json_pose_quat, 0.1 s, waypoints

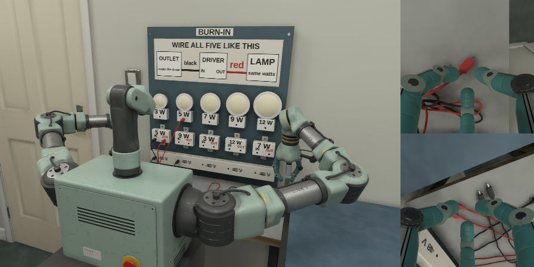R 509 -350 134, 12 -1 -99, -60 80 -8, 24, tips 0 -20 147, 17 10 147, -17 10 147. L 478 299 64, -2 -9 -100, -34 94 -8, 23, tips 0 19 146, 17 -10 146, -17 -9 146. Base. Camera -504 -367 583, 91 32 -28, 34 -94 2
{"right": {"position": [0.509, -0.350, 0.134], "rotation": [0.054, -0.317, 0.947, -0.024], "gripper": 0.024, "thumb": [0.000, -0.020, 0.147], "index": [0.017, 0.010, 0.147], "middle": [-0.017, 0.010, 0.147]}, "left": {"position": [0.478, 0.299, 0.064], "rotation": [0.016, 0.174, -0.984, 0.042], "gripper": 0.023, "thumb": [0.000, 0.019, 0.146], "index": [0.017, -0.010, 0.146], "middle": [-0.017, -0.009, 0.146]}, "base": [0.000, 0.000, 0.000]}

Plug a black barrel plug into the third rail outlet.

{"right": {"rotation": [0.055, -0.315, 0.947, -0.021]}, "left": {"position": [0.479, 0.302, 0.030], "rotation": [0.083, 0.109, -0.990, 0.044], "middle": [-0.016, -0.008, 0.146]}, "base": [0.000, 0.000, -0.001]}
